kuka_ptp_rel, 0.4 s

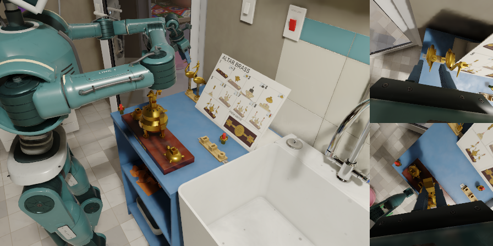R joints 94 -2 -91 80 -88 72 6, 435 156 272, 8 28 -96, 97 -23 2, 17. L joints 71 47 -63 63 -118 75 28, 638 421 217, 37 10 -92, 26 -97 0, 40. Torso joints 497. Base. Camera 216 -840 786, 26 77 -59, 95 -31 2

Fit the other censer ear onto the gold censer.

R: PTP_REL {A1 -2.40, A2 -2.02, A3 0.26, A4 2.59, A5 1.30, A6 -0.12, A7 -12.64}
R: GRIP(0.0)
